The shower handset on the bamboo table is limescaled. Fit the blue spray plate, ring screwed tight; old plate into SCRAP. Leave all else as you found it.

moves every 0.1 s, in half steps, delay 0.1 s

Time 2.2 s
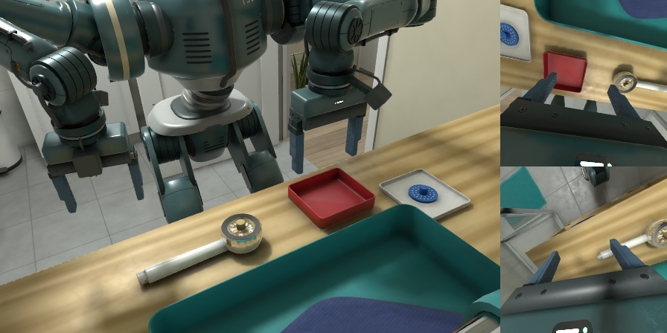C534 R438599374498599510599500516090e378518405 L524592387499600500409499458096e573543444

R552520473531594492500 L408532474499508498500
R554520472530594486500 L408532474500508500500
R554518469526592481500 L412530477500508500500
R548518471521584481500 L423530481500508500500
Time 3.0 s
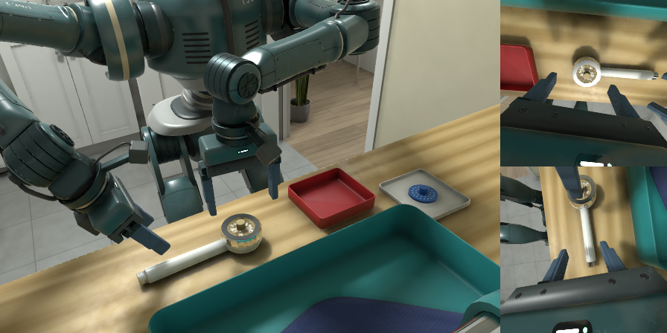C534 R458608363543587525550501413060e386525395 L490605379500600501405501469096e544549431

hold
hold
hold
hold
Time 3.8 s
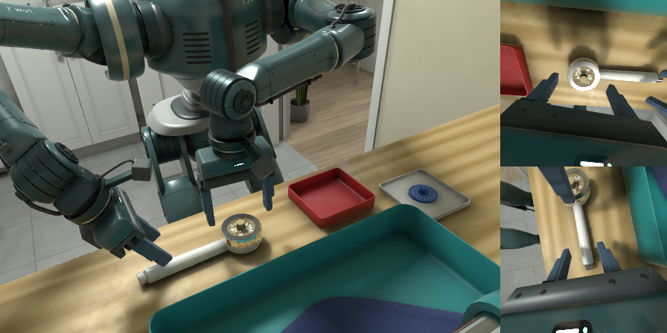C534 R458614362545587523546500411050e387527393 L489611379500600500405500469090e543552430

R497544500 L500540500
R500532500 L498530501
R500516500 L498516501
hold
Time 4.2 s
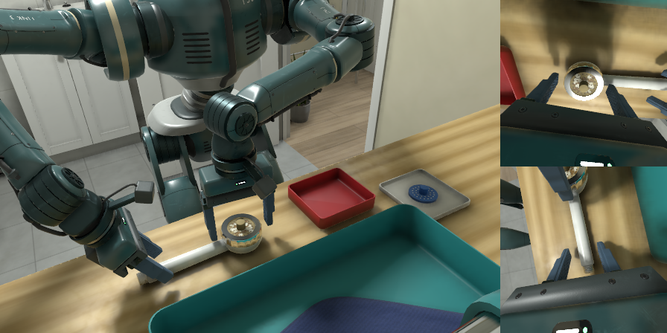C534 R458622362545587522545500411050e388531391 L489619379500600500405500469090e543556430

hold
R500500500500500500460 L500498500500500500460
R500500500500500500460 L500498500500500500460
R500500500500500500460 L500500500500500500460
R500500500500500500460 L500500500500500500460
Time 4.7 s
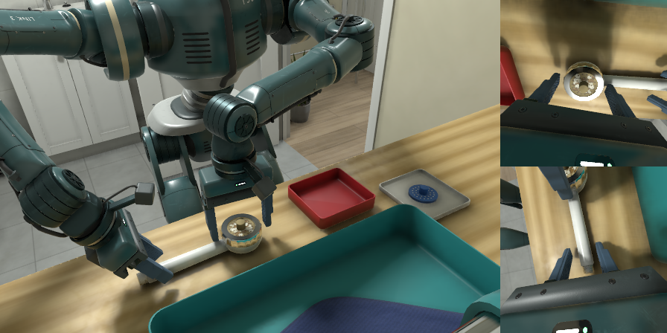C534 R458623362545587522545500411040e388532391 L489619379500600500405500469081e543557430

L502500499500500500460
L502500499500500500490
L502500499500500500490
L500500500500500500490
hold
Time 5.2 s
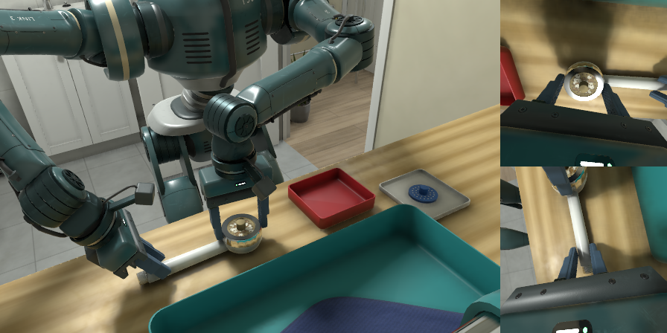C534 R458623362545587522544500410024e388532391 L489619379500600500405500469070e543557430

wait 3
L500500500500476500500
L500500500498448501500
L502500499497418500500
L502500499497398500500
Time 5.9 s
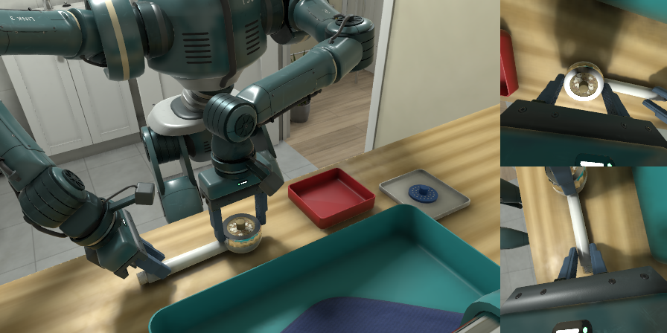C534 R458623361545587522545500411024e388532391 L489619379500600500415500447070e543557430

L502500499498388501500
L502500499498386501500
L502500499497388500500
L502500499497388500500
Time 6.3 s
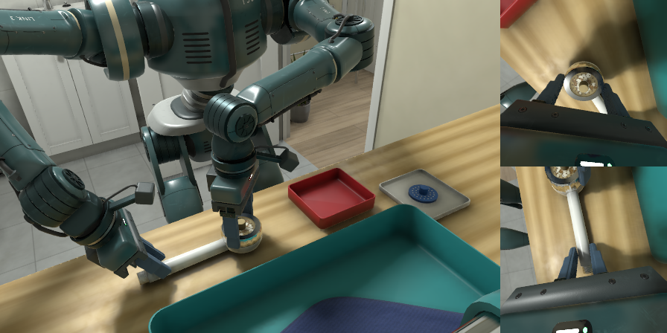C534 R458623362545587522545499411024e388532391 L489619379500600501481501402070e543557430

L502500499497388500500
L503500500497388500500
L503500500497388500500
L503500500497386500500
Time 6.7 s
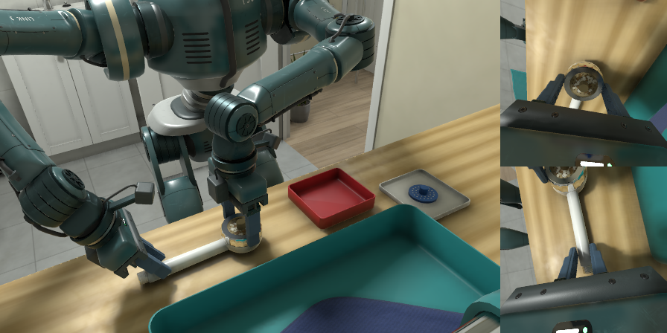C534 R458623362545586522545499411024e387532391 L489619379499600500560501420070e543556430

L502500499499386498500
L500500500499388498500
L501500502499388498500
L501500502500388497500
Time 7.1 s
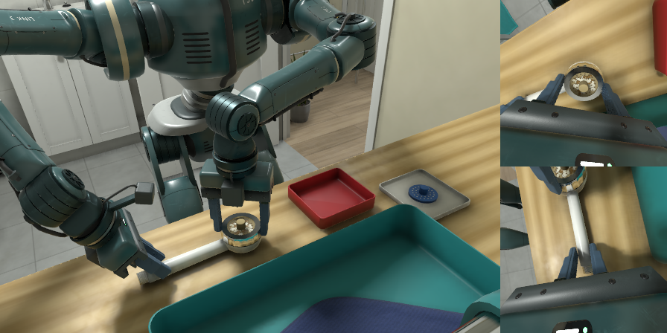C534 R458623362545586522545499411024e387532391 L489619378499600500598501481070e544556430

L503500500500388497500
L501500502500388497500e495488496
L501500502500388497500
L500500500502388499500
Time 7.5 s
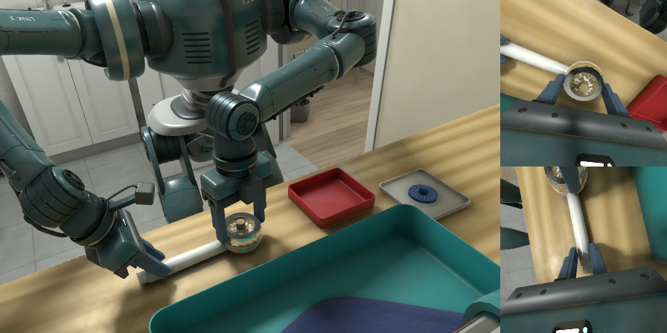C534 R458623362545587523545500411024e388532391 L489619379499600499573501568070e544555430

L500500500500388500500
L500500500500394500500
L500500500500434500500
L500500500500476500514
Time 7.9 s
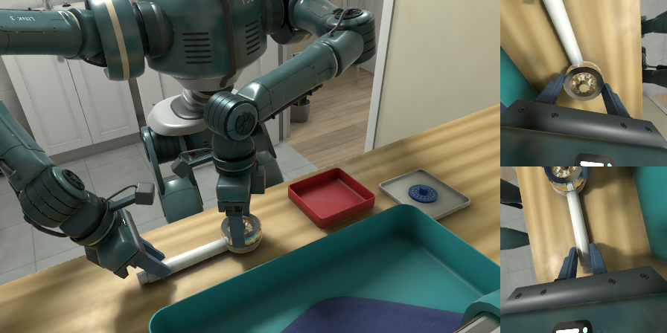C534 R458623362545587522545500411024e388532391 L489619379500600499504501600070e543554430

hold
hold
hold
L500500500500508500500
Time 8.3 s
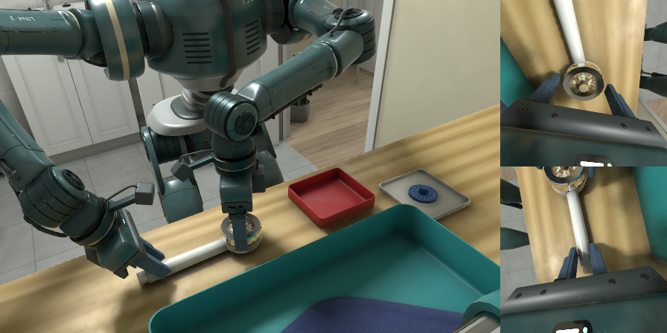C534 R458623362545587522545500411024e388532391 L489619379500600499500501600084e543554430

L500500500500548500500
L500500500502590499500
L500500500502612499500
L497500500503616500500
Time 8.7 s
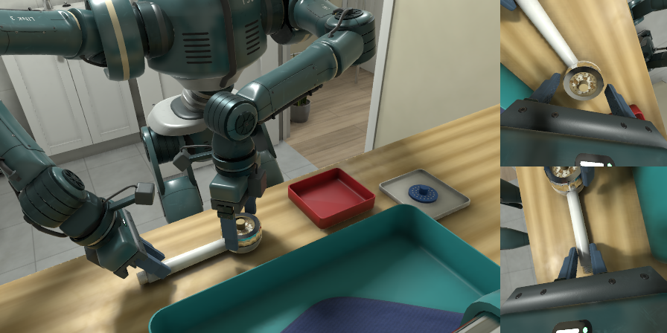C534 R458623362545587522545500411024e388532391 L489619379500600499544500590084e543554430

L500500500503616500500
L500500500500616500500
L500500500500616500500
L500500500500616500500
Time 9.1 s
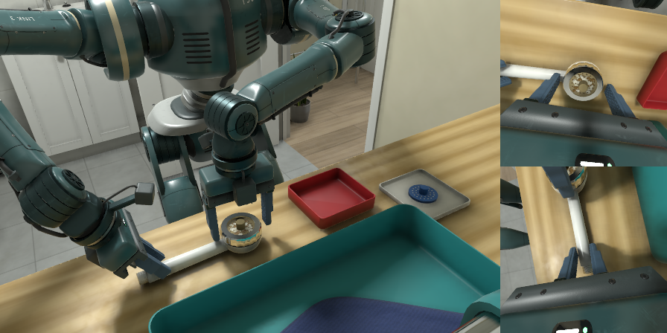C534 R458623362545587522545500411024e388532391 L489619379500600499597500525084e543555430

L500500500500614500500
L500500500502614499500
L500500500502616499500
L500500500500616500500
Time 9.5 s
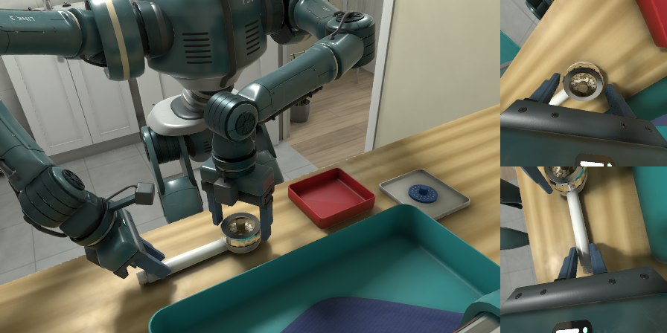C534 R458623362545587522545500411024e388532391 L489619379500600500582500443084e543555430

L500500500500616500500
L500500500502616499500
L500500500502616499500
L500500500502616499500
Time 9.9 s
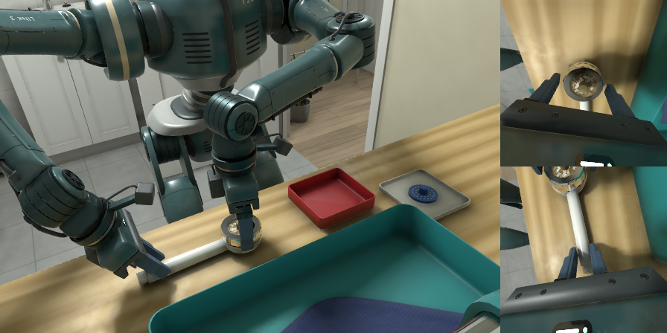C534 R458623362545587522545500411024e388532391 L489619379500600500509500400084e543556430

L500500500502614499500
L500500500503614500500
L500500500501616502500
L500502500500608500460
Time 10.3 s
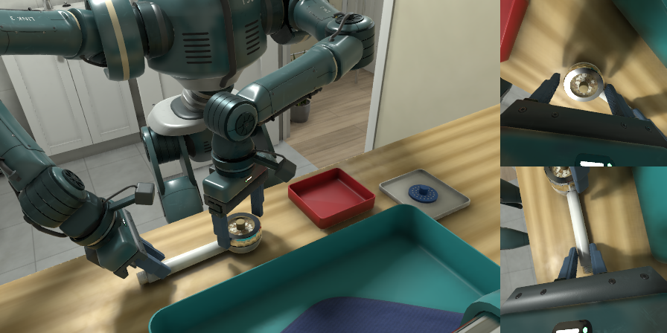C534 R458623362545587522545500411023e388532391 L489619379500600500439500421084e543556430

L500502500500568500460
L500500500502526499460
L500498500500504500460
L500500500500498500490
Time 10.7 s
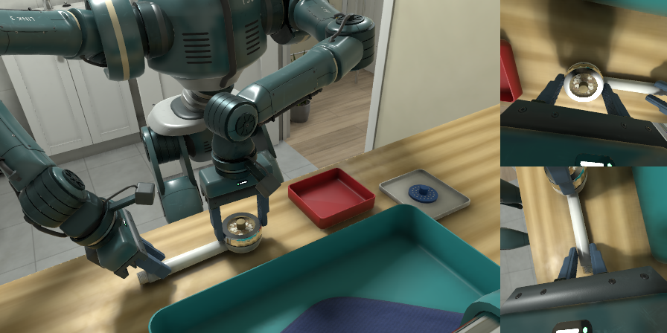C534 R458623362545587522545500411024e388532391 L489619379500600500407500462071e543556430

L500500500500498500490
L500498500500500500490
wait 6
L500498503
hold
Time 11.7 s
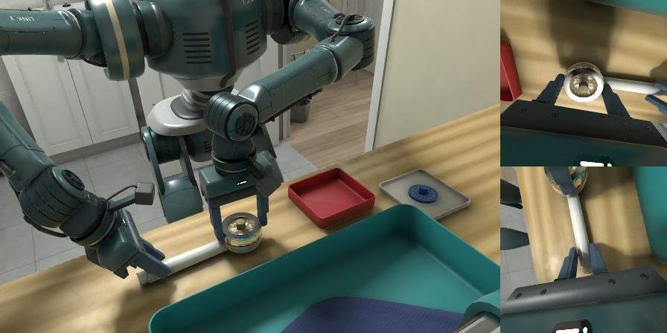C534 R458623362545586522545500411023e388532391 L489619379500600500408500462070e543556430

hold
hold
L500498500500452500500
L500498500500402500500
L500498500498384501500
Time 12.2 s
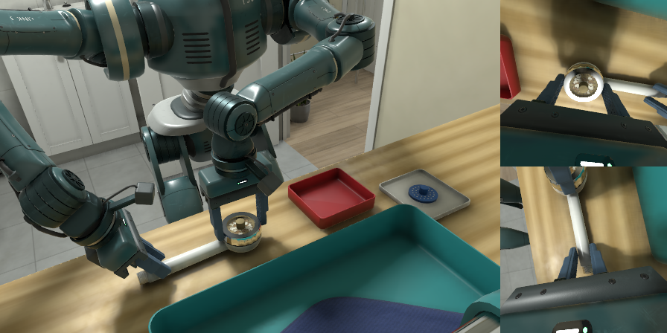C534 R458623362545586523545500411023e388532391 L489619379500600500414500450070e543556430

L500498500498382501500
L500498500498382501500
L500498500498382501500
L500498500498382501500
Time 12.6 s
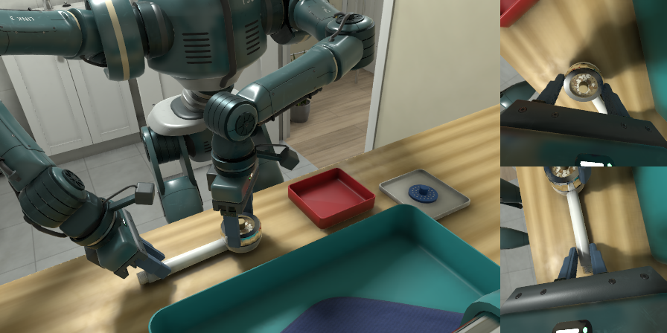C534 R458623362545587522545500411023e388532391 L489619379500600500483500401070e543556430

L500498500497382500500
L500498500497382500500
L500498500497382500500
L500498500498382501500
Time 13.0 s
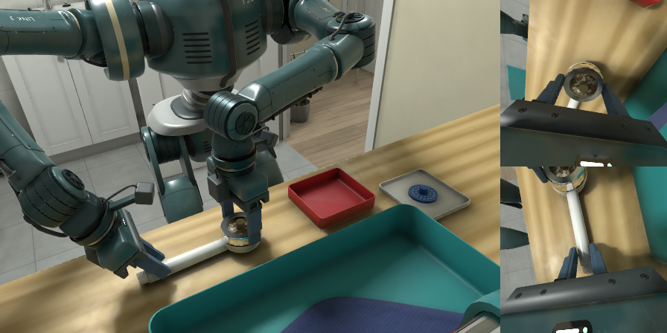C534 R458623362545587522545499411023e388532391 L489618379500600500565500424070e544555430

L502498499500382500500
L502498499500382500500
L500498500499382498500
L500498500499382498500
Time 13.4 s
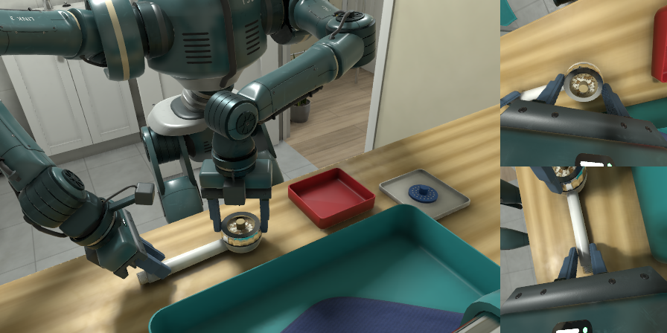C534 R458623362545587522545500410023e388532391 L489618379499600500600501502070e544555430

L500500500499382498500
L501500502498382501500
L501500502498382501500
L502498499500382500500
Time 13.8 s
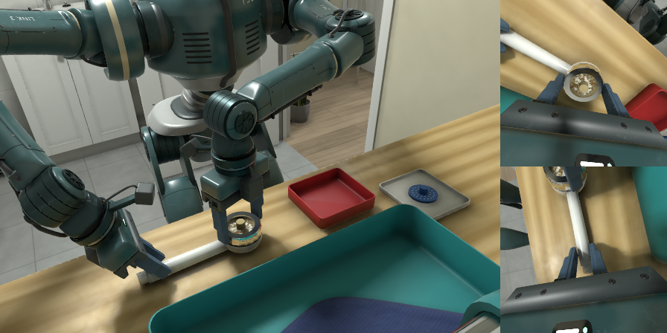C534 R458623362545587522545500411024e388532391 L489618379500600499562501578070e544554430

L502498499500390500500
L500498500500430500500
L501498502500474500514
hold
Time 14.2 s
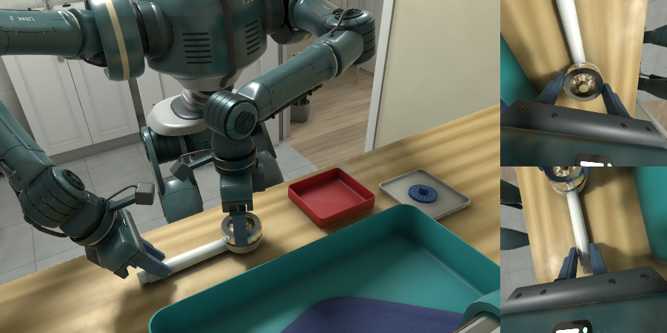C534 R458623362545586522545500411023e388532391 L489618379500600500494500600070e543554430

hold
hold
L500500500500508500500
L500500500500548500500
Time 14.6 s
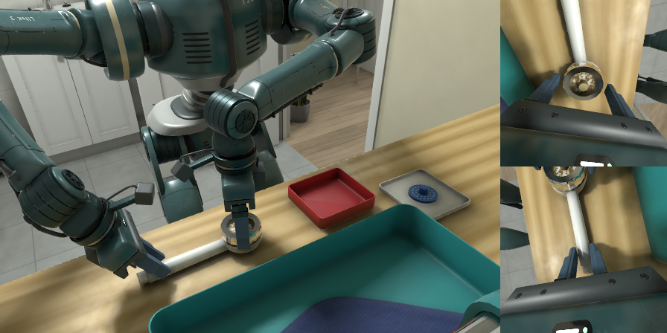C534 R458623362545587522545500411023e388532391 L489618379500600500492500600084e543554430

L499500498500590500500
L500500500502612499500
L500500500502616499500
L500500500500616500500
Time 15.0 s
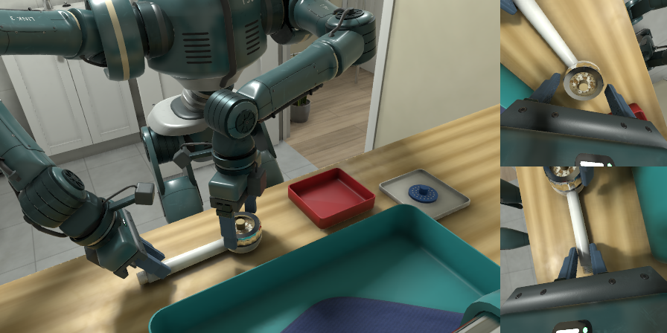C534 R458623362545587522545500411023e388532391 L489618379500600500546500589084e544554430

L498502501500616500500
L500502500502616499500
L500500500502616499500
L500500500500616500500
